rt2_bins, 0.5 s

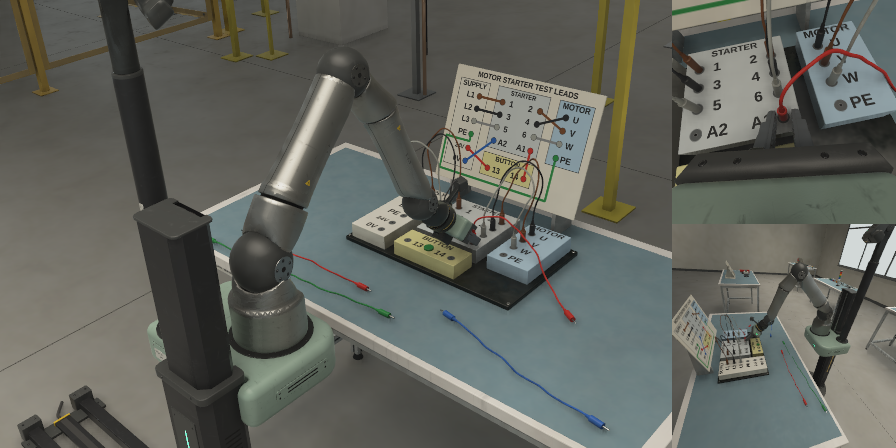R 617 -49 909, 71 -9 -70, -13 -99 0, 20. Base. Camera -709 -1002 1888, 60 63 -49, 70 -71 -7

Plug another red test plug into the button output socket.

0 118 130 138 128 129 128 209 128 128 128
